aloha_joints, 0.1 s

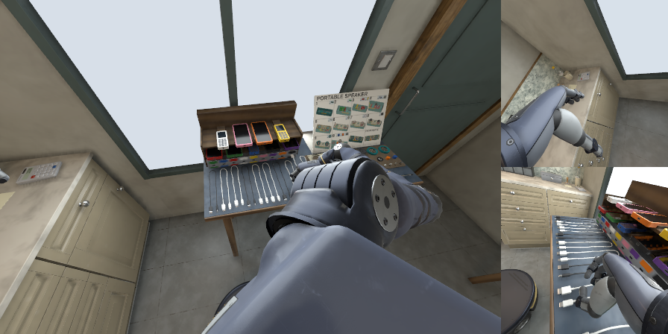R joints -48 42 44 77 111 -74 -66, 189 -550 40, -7 42 -91, 97 26 5, 8, tips 17 31 107, 18 64 108, 6 44 74, -10 40 66, -21 39 60. L joints 84 15 -50 88 46 -108 51, 608 60 454, 0 0 -100, -100 0 0, 96, tips 15 12 123, 21 -106 124, 4 -106 125, -13 -107 122, -28 -104 102. Torso joints 843. Base. Head -53 50. Camera 97 -62 690, 39 -51 -76, -79 -61 0
[1.467, 0.267, -0.880, 1.540, 0.794, -1.884, 0.883, 1.00, 0.015, 0.012, 0.123, 0.021, -0.106, 0.124, 0.004, -0.106, 0.125, -0.013, -0.107, 0.122, -0.028, -0.104, 0.102, -0.834, 0.742, 0.766, 1.345, 1.936, -1.295, -1.144, 0.08, 0.017, 0.031, 0.107, 0.018, 0.064, 0.108, 0.006, 0.044, 0.074, -0.010, 0.040, 0.066, -0.021, 0.039, 0.060, 0.843, 0.000, 0.000, 0.000, -0.917, 0.868]

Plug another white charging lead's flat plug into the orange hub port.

[1.468, 0.267, -0.880, 1.540, 0.795, -1.884, 0.883, 1.00, 0.015, 0.012, 0.123, 0.021, -0.106, 0.124, 0.004, -0.106, 0.125, -0.013, -0.107, 0.122, -0.028, -0.104, 0.102, -0.772, 0.827, 0.662, 1.273, 1.914, -1.447, -1.331, 0.09, 0.017, 0.031, 0.106, 0.018, 0.063, 0.108, 0.006, 0.044, 0.075, -0.010, 0.040, 0.066, -0.021, 0.039, 0.060, 0.843, 0.000, 0.000, 0.000, -0.917, 0.868]
